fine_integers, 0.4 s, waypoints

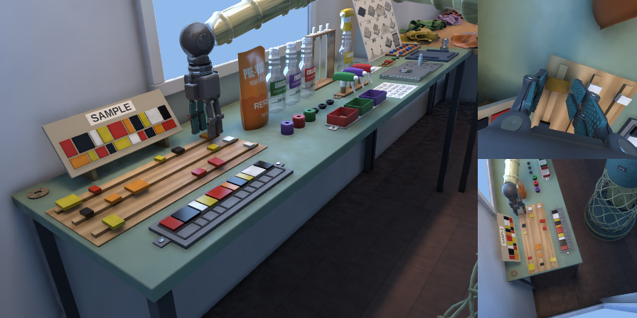R 772 -413 41, 0 -1 -100, -81 59 0, 47. Camera 607 585 414, 8 -90 -43, -100 -5 -7
77228,-41344,4108,14271,-27962,74,4670

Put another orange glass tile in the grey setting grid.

77172,-41379,3249,14272,-27963,72,3503
